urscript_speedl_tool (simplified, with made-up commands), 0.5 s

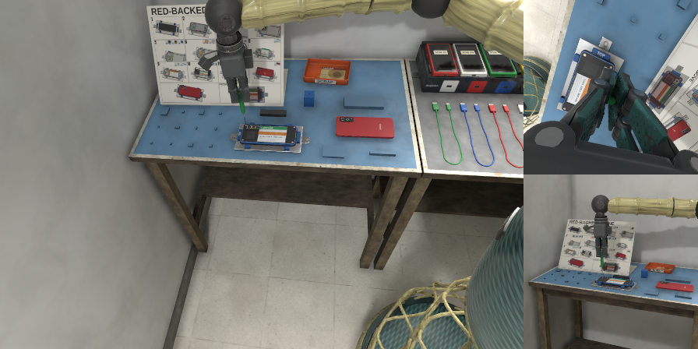R -118 620 728, 1 100 0, -2 0 100, 6. Base. Camera 1585, -8 81 59, 100 9 0

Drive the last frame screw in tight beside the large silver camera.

speedl(in_tool([-0.001, 0.002, 0.000, 0.00, 0.00, -1.94]), a=5)
rq_move(255)
set_base([0.000, 0.000, 0.000])
